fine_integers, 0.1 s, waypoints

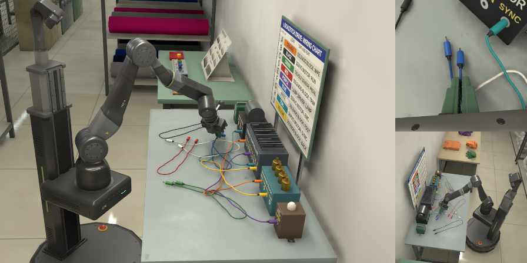R 417 481 43, 4 58 -81, 100 -5 1, 3. Base. Camera 1137 -1179 921, -40 81 -43, 88 47 5
41727,48082,4324,-19196,-18302,-6231,267,0,0,0

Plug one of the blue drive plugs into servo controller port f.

38572,46887,3988,-17743,-19339,-5738,0,9,10,-2
